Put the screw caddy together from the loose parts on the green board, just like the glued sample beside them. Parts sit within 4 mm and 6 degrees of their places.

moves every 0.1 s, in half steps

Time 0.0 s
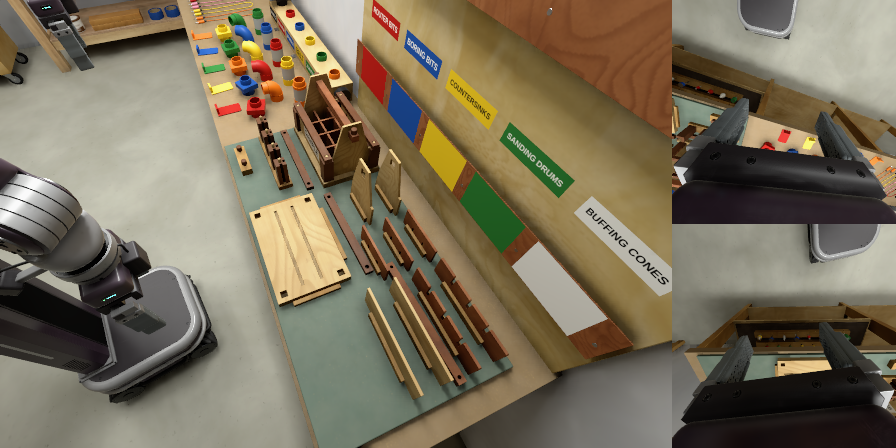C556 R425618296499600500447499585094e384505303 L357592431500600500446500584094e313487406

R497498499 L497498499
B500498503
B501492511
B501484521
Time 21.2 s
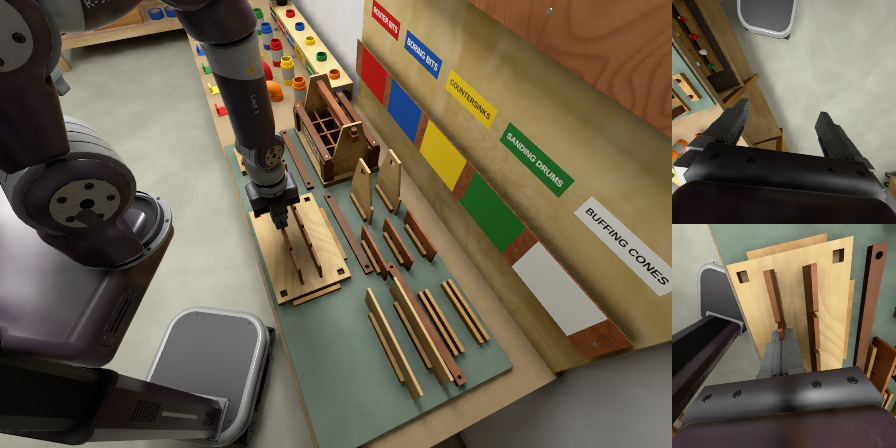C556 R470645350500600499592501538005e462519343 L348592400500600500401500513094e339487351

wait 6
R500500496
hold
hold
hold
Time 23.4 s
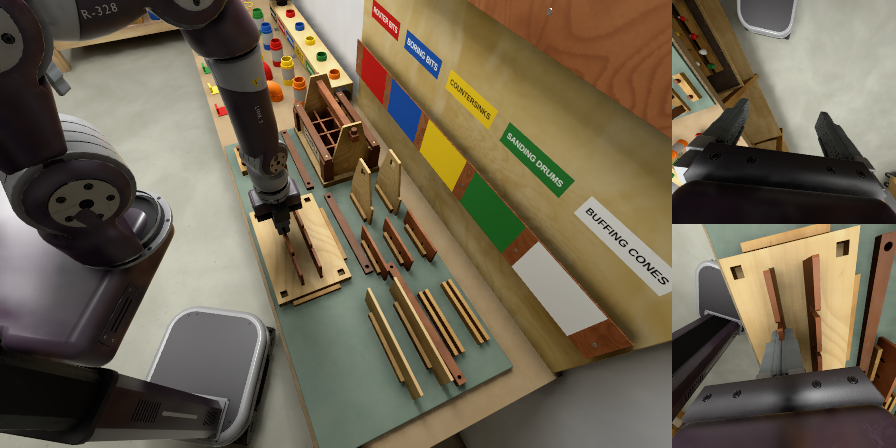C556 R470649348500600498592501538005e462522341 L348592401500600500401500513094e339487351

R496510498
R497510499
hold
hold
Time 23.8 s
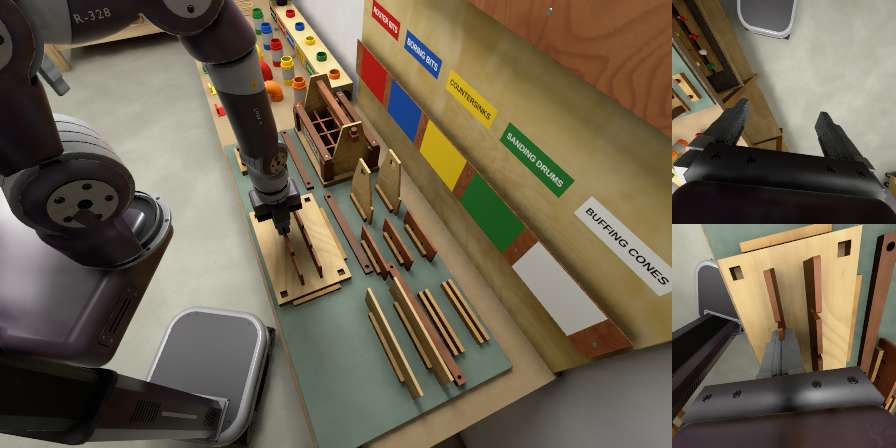C556 R470649349500600498592501538005e461524341 L348592400500600500401500513094e339487351

hold
hold
R496506498504500500515
hold
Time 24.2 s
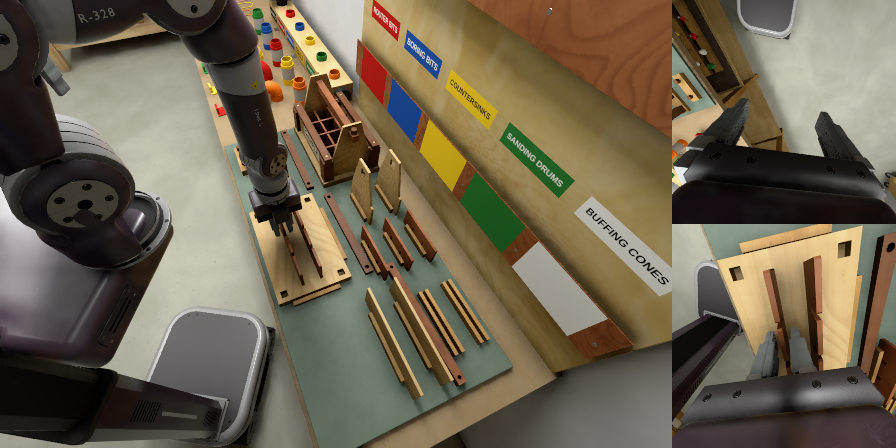C556 R470650349500600499592501538020e462524341 L348592400500600500401500513094e339487351

hold
hold
R498486497
R499464498
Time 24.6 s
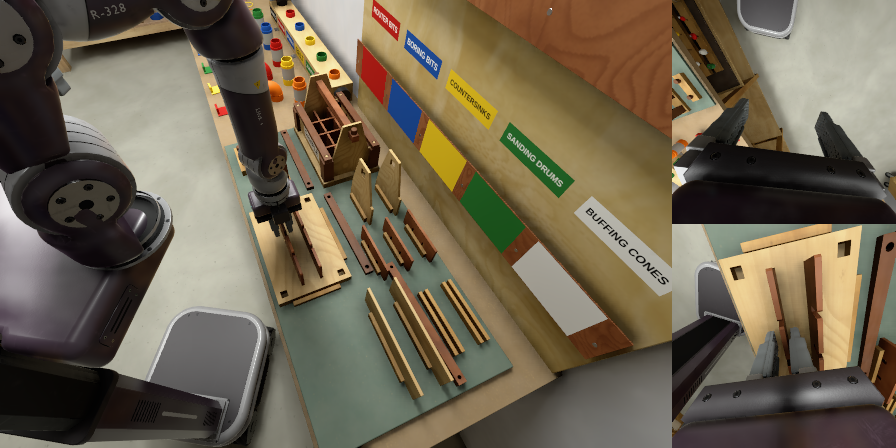C556 R470648348500600500592500538020e463523342 L348592400500600500401500513094e339487351

R506450499e502454496 Le500502500
R518448496e510450494 Le500504500
R540460489500500500504
R565480484
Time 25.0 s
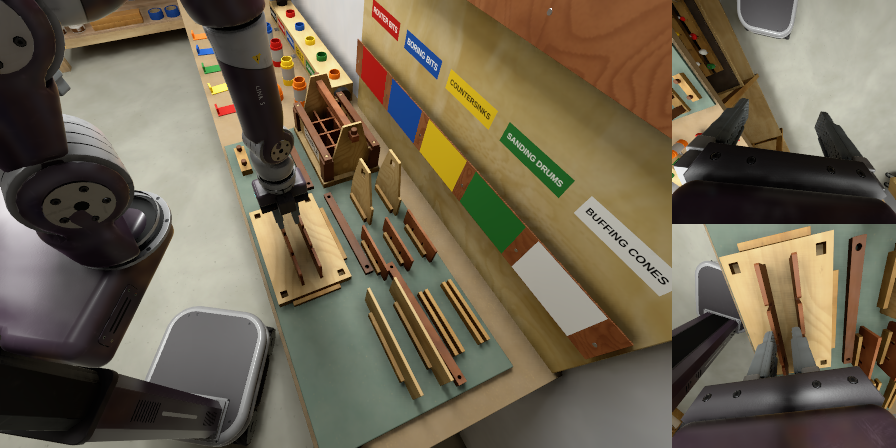C556 R476639347500600500592500538024e465513340 L348592400500600500401500513094e339487351

R586496480
R600504476
R605504473500500500506
R605504473
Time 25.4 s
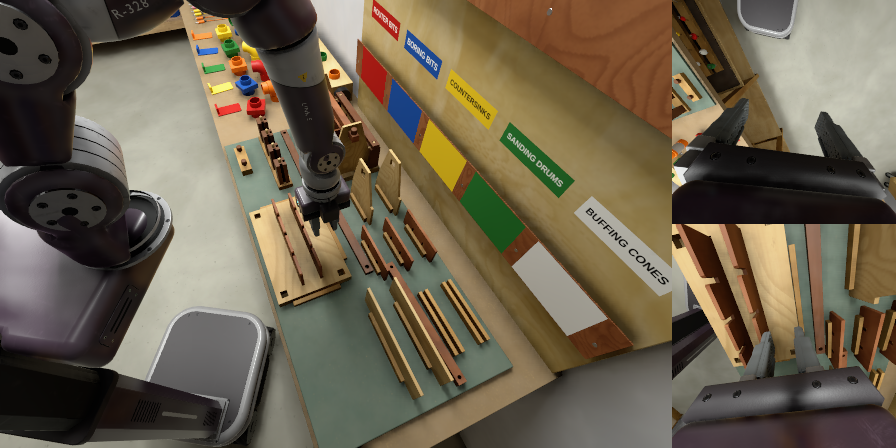C556 R497640343499600501592501538030e476516334 L348592400500600500401500513094e339487351

R605504473499500498500
R606504475
R594508478499500498504
R573516481
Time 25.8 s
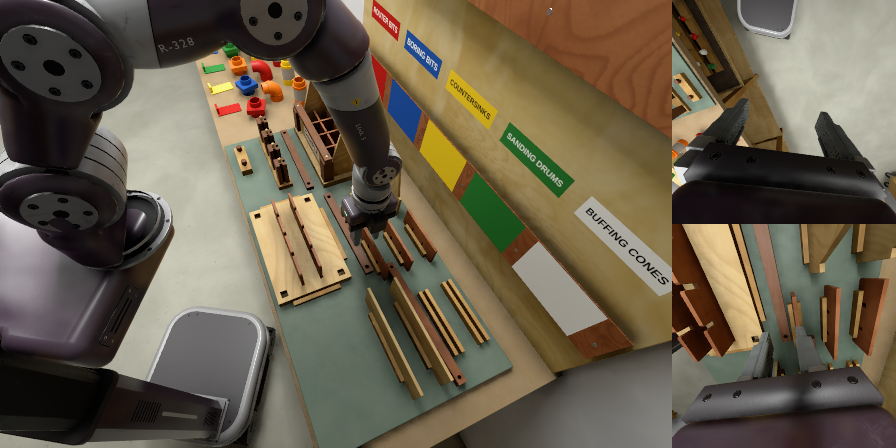C556 R518642338499600500592501538034e486522328 L348592400500600500401500513094e339487351

R548518487
R522514494
R506508499
hold
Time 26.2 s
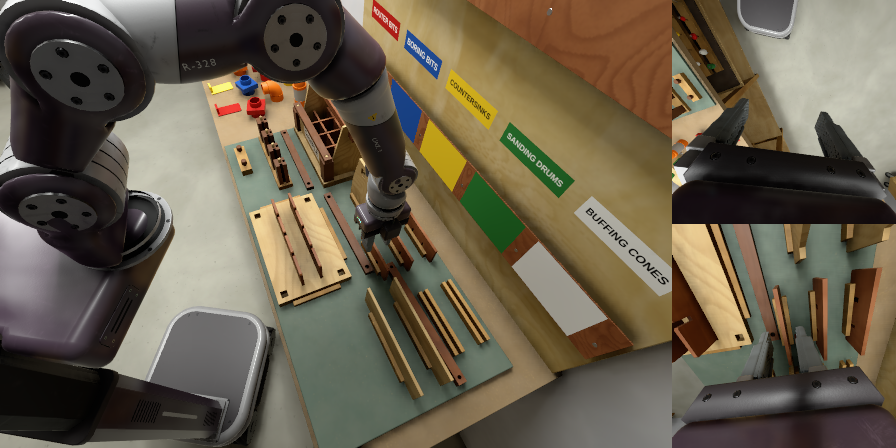C556 R523645337499600500592501538034e490527327 L348592400500600500401500513094e339487351

R499498498499500498500
hold
hold
hold
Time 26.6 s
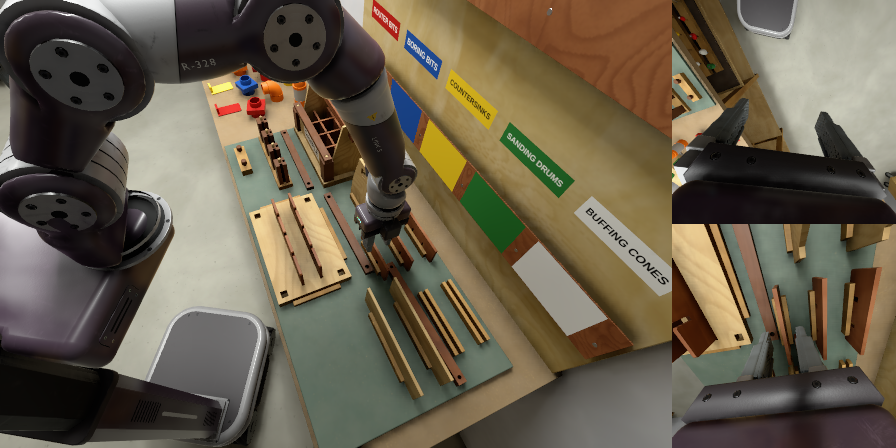C556 R523645337500600500592501538034e490527328 L348592400500600500401500513094e339487351

R497498499
hold
hold
hold
R497510499
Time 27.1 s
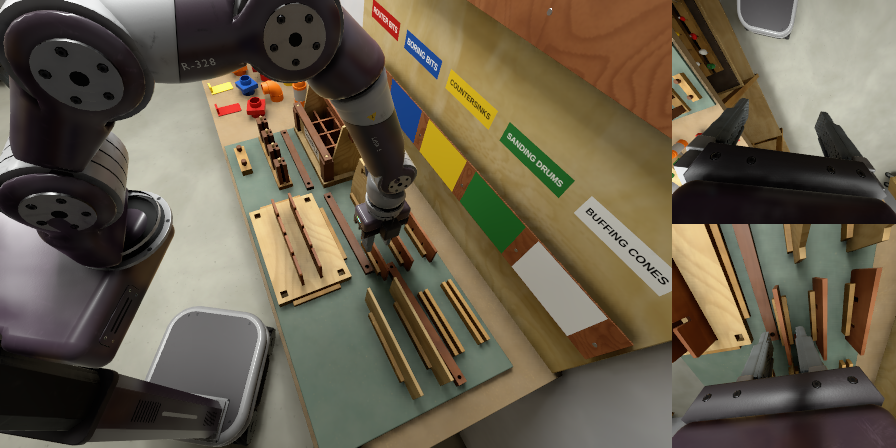C556 R523646337500600500592500538034e490527328 L348592400500600500401500513094e339487351

R497524499
R497534499
R497536499
R499526498
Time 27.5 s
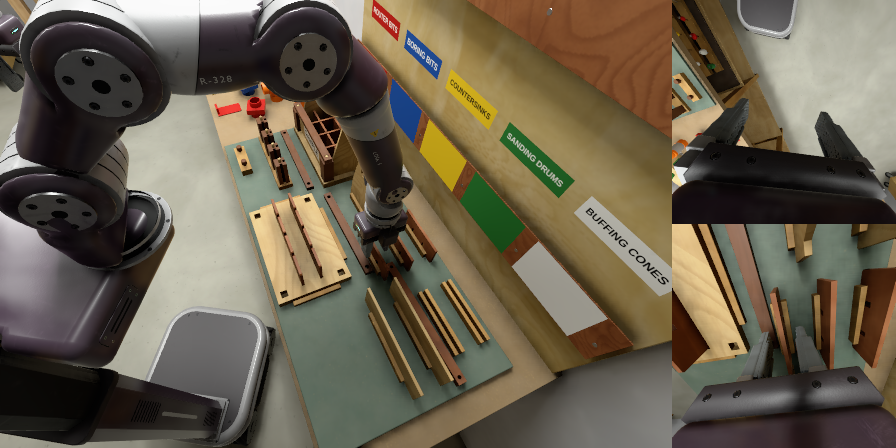C556 R523653337499600500592501538034e492533328 L348592400500600500401500513094e339487351

R499512498500500500466
R497502499
R497498499
hold
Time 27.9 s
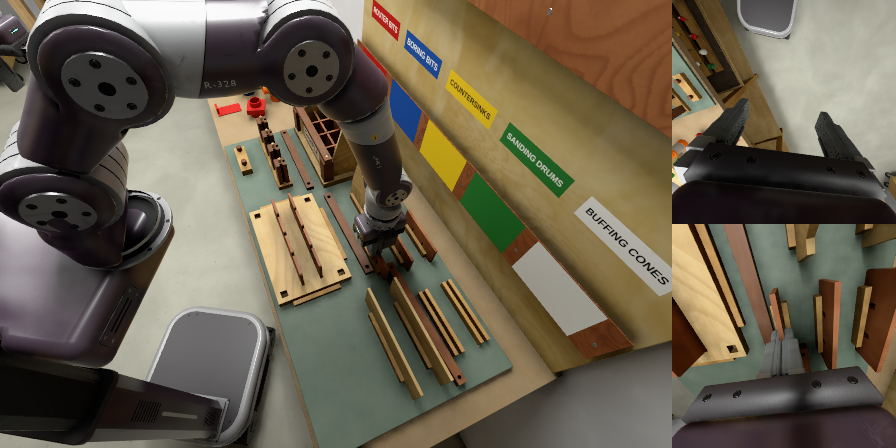C556 R523654337499600499592501538005e493535329 L348592400500600500401500513094e339487351

R499494498
R499474498
R497450499
R489436502500494500500
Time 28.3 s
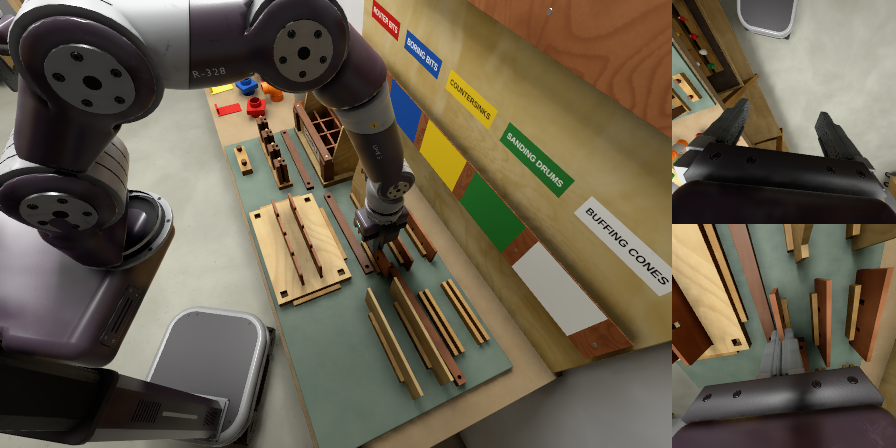C556 R523647337500600500592500539005e491530328 L348592400500600500401500513094e339487351

R478432506500484500500
R459444513500466500500
R438458521500448500500
R420464530501432502500
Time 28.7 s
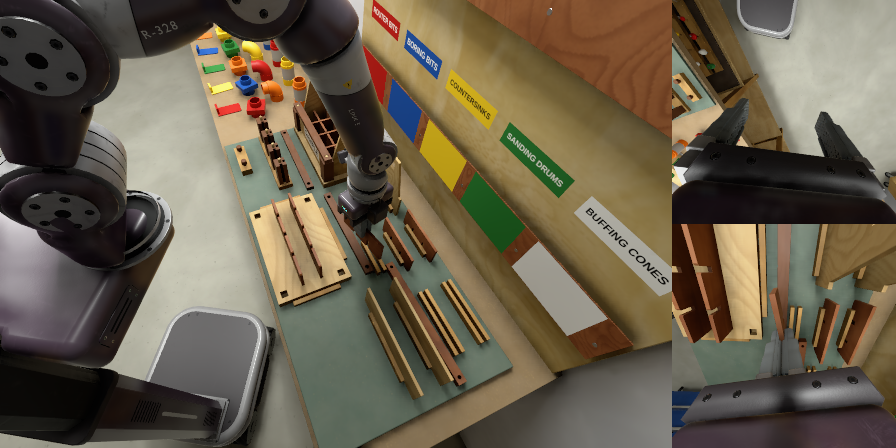C556 R513637341501600500577500564005e483519329 L348592400500600500401500513094e339487351

R409462535499420503500
R401464537499414503500
R401468537501414502500
R401478537501414502500
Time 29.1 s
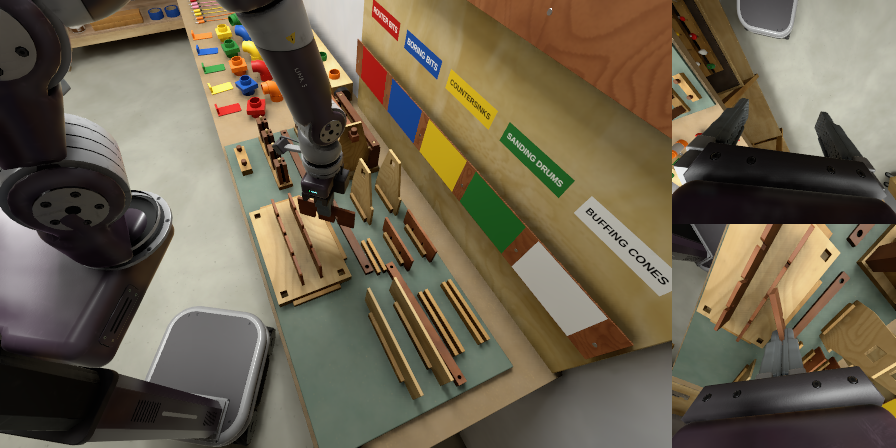C556 R493630349501600500526500597005e470509334 L348592400500600500401500513094e339487351

R403484536499414503500
R409488532499422503500
R423494528501434502500
R441508519501450502500
